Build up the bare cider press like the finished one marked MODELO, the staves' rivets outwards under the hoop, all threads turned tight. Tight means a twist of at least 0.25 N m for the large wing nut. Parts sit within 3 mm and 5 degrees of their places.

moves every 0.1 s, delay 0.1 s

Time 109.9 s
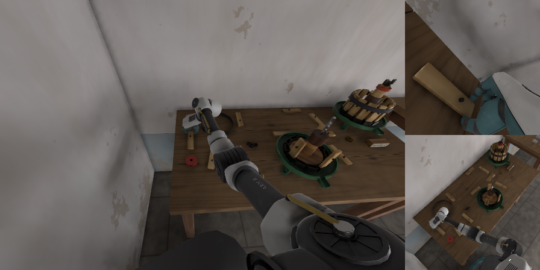C547 R489654400499597526400500496017t515524624i515568626m506544571r490541563l478540558e527601314 E474543

R500467491496500499500
R500456486495500499500
R500449480494500500500
R501449474493500500500
R501452469492500500500
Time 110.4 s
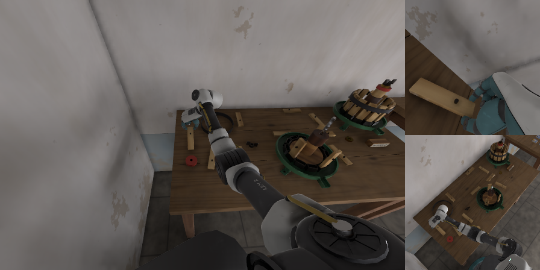C547 R489638394500598519400500497017t515524624i516567626m506544571r490541563l478540558e529604312 E474543

R501458468492500499500
R501468473494500499500
R501479480495500500500
R500489489
R500495495
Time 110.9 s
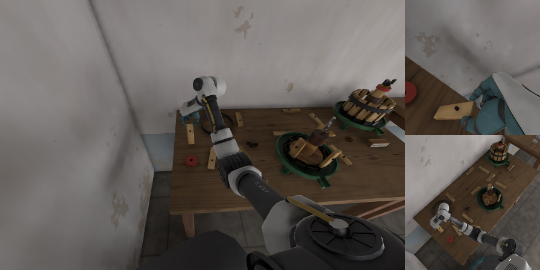C547 R490622382500600509400500497017t515524624i516567626m506544571r490541563l478540558e530606311 E474543

hold
hold
hold
R505494500t502505499i500496499m500500498r500500499l501500498
R513489502500500499500t502506499i500495499m500500497r500501498
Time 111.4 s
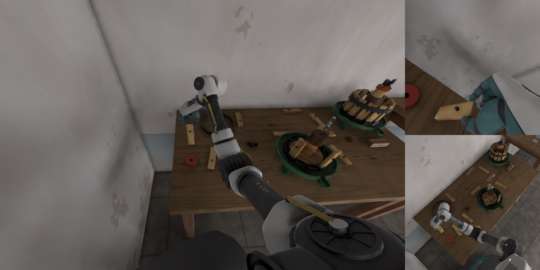C547 R490622381500600508400500497017t515524624i516567626m506544571r490541563l478540557e531605311 E474543

R529481505500501499500t501506499l500500498
R541476507501502500500i500494499m500500498r500501498
R551472507502502501500l500501499
R552473505502502502500
R543478501502502502500
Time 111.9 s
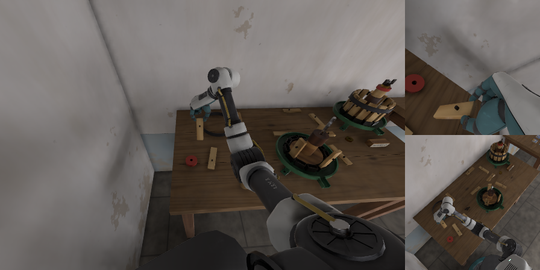C547 R507613385500599510400500499017t516524624i515567626m506544568r490542560l478540555e547601315 E474543

R529485499
R513492498
hold
R500498499
hold
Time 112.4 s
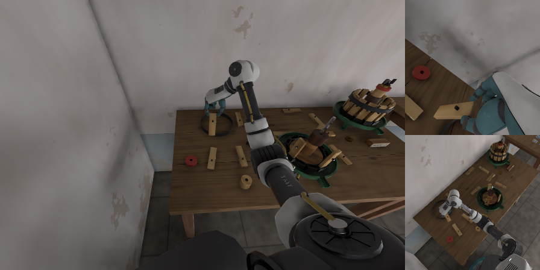C547 R517608385499599511400499501017t516524624i515567626m506544568r490542560l479541555e555599315 E474543

hold
B499500496
Rt499506499m500500499l500500499 B494501485
B488503469
B482504452
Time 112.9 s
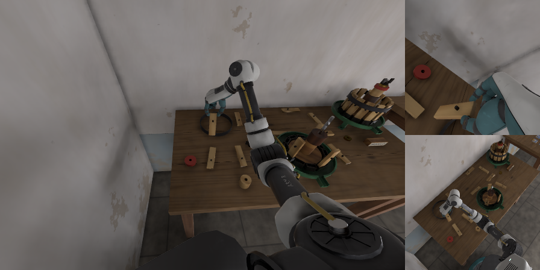C547 R517609385499599511400499501017t516524624i515567626m506544567r490542560l478541554e555599314 E474543

B477505439
B473506431
B472507428
B473507428
B475507433
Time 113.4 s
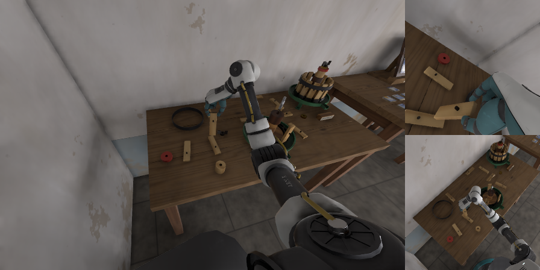C547 R517608385499599511400499501017t515524624i515567626m506544567r490542560l478541554e557599312 E474543

B479505443
B484504456
B490502471
hold
hold
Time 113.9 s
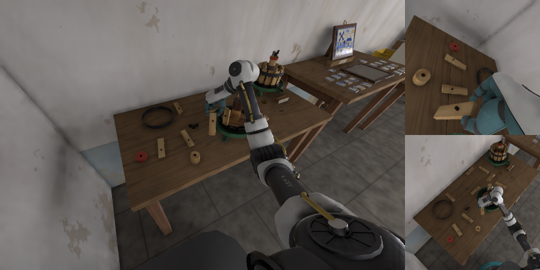C547 R517608386498599512400498501017t515524624i515567626m506544567r490542560l478541554e555599316 E474543

hold
hold
hold
hold
hold
